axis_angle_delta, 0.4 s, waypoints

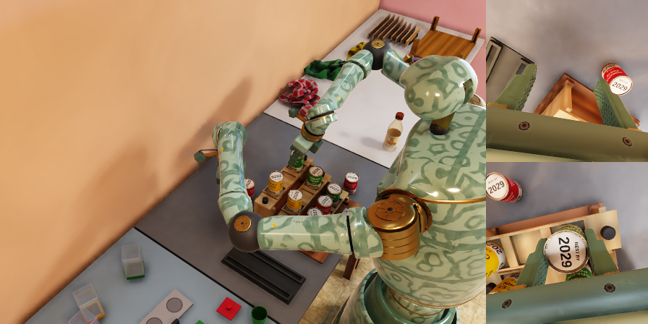R 488 -62 159, 29 1 -96, 0 -100 -1, 44. L 583 168 152, 0 0 -100, 38 -92 0, 73. Base. Camera 38 891 1142, 41 -59 -70, -81 -58 2

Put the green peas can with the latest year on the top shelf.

right position: 0.0 0.0 -0.1; rotation: -0.69 -0.12 -0.71 0.5; gripper: 5.5
left position: 0.0 0.0 0.0; rotation: -0.77 -0.43 0.46 0.1
base: 0.0 0.0 0.0
